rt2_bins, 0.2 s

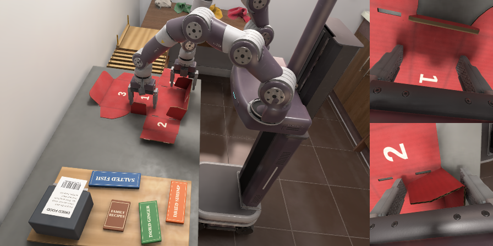R 349 -122 917, -1 0 -100, -100 8 1, 94. L 516 15 895, 0 0 -100, 100 -7 0, 93. Base. Camera 376 850 1636, -5 -71 -71, -99 -5 11

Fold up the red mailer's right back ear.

0 132 112 134 128 128 128 0 128 128 128 128 128 128 1 128 128 128
